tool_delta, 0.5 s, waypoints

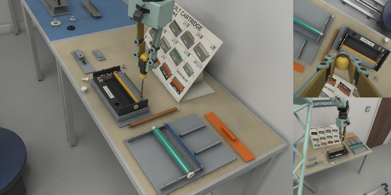R 46 596 861, -1 100 0, -78 0 63, 30. Base. Camera 818, 6 66 75, 100 -8 0

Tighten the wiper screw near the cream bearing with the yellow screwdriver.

R501501505500500591491 B500499500
